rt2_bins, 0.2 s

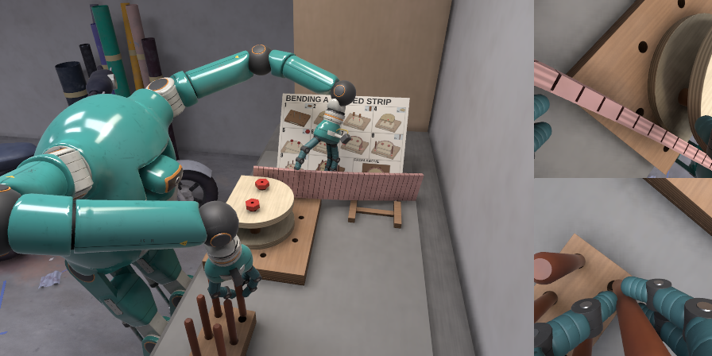R 449 -281 136, -4 27 -96, 76 63 15, 5, tips 0 -12 145, 12 7 146, -12 13 147. L 533 195 149, -28 -43 -86, -62 -60 51, 110, tips 0 64 146, 12 -63 147, -12 -63 147. Base. Camera 675 -774 739, -24 81 -53, 97 25 -6

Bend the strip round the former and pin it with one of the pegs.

0 128 128 128 128 128 128 255 128 128 128 128 128 128 128 128 128 132 125 123 143 121 142 32 128 128 128 128 128 128 128 128 128 128 128 128
